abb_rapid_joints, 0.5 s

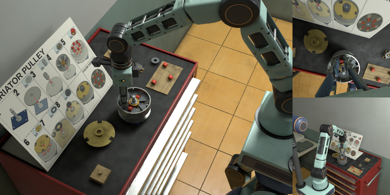R joints -21 30 -7 97 5 53 -18, 519 144 79, 0 1 -100, 50 -86 -1, 17. Torso joints 428. Base. Camera 89 809 1085, 29 -55 -78, -89 -46 0
MoveAbsJ [-21.4,29.6,-7.1,97.0,5.0,53.5,-17.9], vmax, fine, tool0;
g_MoveTo 17.0;
Set_torso [427.9];
Set_base [0.0,0.0,0.0];

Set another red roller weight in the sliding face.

MoveAbsJ [-21.2,26.0,-8.0,95.9,4.8,58.3,-15.7], vmax, fine, tool0;
Set_base [0.0,0.2,0.0];
